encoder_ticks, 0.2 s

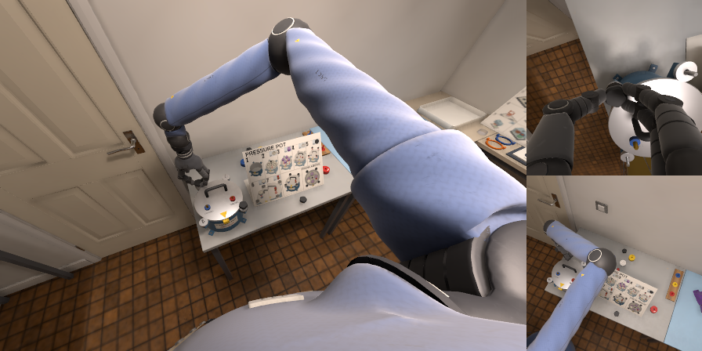R joints 95 7 -119 88 -62 6 -84, 765 84 171, 0 0 -100, -27 -96 0, 23, tips 0 -24 176, 15 22 178, -15 23 177. Torso joints 870. Base. Head -19 50. Camera 132 -28 901, 60 -21 -77, -33 -95 0
3131,2132,694,3050,1346,2112,1097,23,0,-24,176,15,22,178,-15,23,177,870,0,0,2048,1832,2620

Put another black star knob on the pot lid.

3098,2148,745,3044,1299,2080,1376,8,0,-6,169,15,8,173,-15,10,173,870,0,0,2048,1833,2620
